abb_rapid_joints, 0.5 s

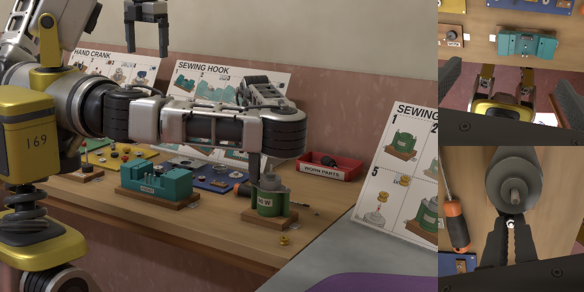R joints 84 67 -82 119 -91 93 117, 378 -273 101, 0 0 -100, -90 -43 0, 9. L joints 142 21 -103 92 -42 96 -112, 346 52 367, 0 0 -100, 0 -100 0, 110. Torso joints 373. Base. Camera -667 -1100 608, 71 64 -31, 67 -74 0
T_ROB_R: MoveAbsJ [83.8,66.8,-82.2,119.3,-91.3,92.9,117.0], vmax, fine, tool0;
T_ROB_R: g_MoveTo 9.1;
T_ROB_L: MoveAbsJ [142.3,21.2,-103.1,92.4,-41.6,96.2,-111.8], vmax, fine, tool0;
T_ROB_L: g_MoveTo 110.0;
Set_torso [373.2];
Set_base [0.0,0.0,0.0];

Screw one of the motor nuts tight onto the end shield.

T_ROB_R: MoveAbsJ [83.2,66.7,-81.8,119.3,-91.6,93.1,153.0], vmax, fine, tool0;
T_ROB_R: g_MoveTo 0.0;
T_ROB_L: MoveAbsJ [142.2,21.3,-103.2,92.9,-41.8,95.8,-111.6], vmax, fine, tool0;
Set_torso [375.8];
